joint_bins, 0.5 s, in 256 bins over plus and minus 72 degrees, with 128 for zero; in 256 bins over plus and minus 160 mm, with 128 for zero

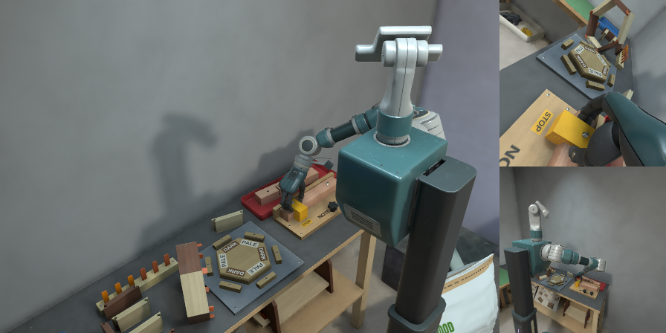R joints 63 49 -97 85 113 -45 -73, 475 -136 69, -3 -1 -100, 0 100 -1, 40, tips 14 18 124, 23 73 125, 6 73 125, -10 43 56, -22 42 51. Torso joints 812. Base. Camera -411 814 1186, 62 -52 -59, -67 -74 -5

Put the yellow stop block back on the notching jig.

128 128 128 128 128 128 128 176 128 121 128 129 142 127 128 142 128 128 125 132 127 128 131 128 128 128 128
